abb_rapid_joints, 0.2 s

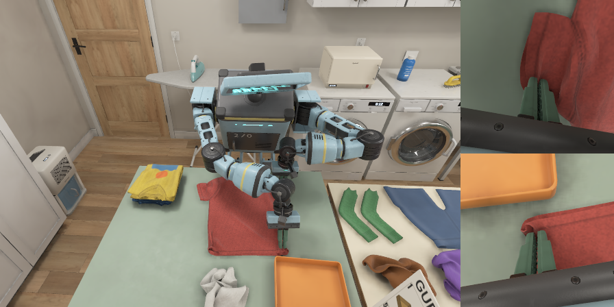R joints 115 -11 -85 53 57 -77 61, 652 112 17, 46 4 -89, 8 -100 0, 4. L joints 126 40 -98 137 89 -84 101, 341 138 15, 0 0 -100, 7 -100 0, 3. Torso joints 345. Base. Camera 1199 -29 869, -78 -6 -62, -7 100 -1
T_ROB_R: MoveAbsJ [114.5,-11.2,-84.9,52.6,57.2,-76.9,61.3], vmax, fine, tool0;
T_ROB_R: g_MoveTo 3.9;
T_ROB_L: MoveAbsJ [126.2,40.2,-97.9,137.2,88.9,-84.2,100.9], vmax, fine, tool0;
T_ROB_L: g_MoveTo 2.6;
Set_torso [345.1];
Set_base [0.0,0.0,0.0];

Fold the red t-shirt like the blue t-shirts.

T_ROB_R: MoveAbsJ [114.4,-11.2,-85.0,52.1,57.3,-76.9,60.9], vmax, fine, tool0;
T_ROB_R: g_MoveTo 6.0;
T_ROB_L: MoveAbsJ [120.7,40.6,-92.8,137.0,87.3,-88.3,100.6], vmax, fine, tool0;
T_ROB_L: g_MoveTo 5.1;
Set_torso [344.2];
Set_base [0.0,-0.1,0.0];
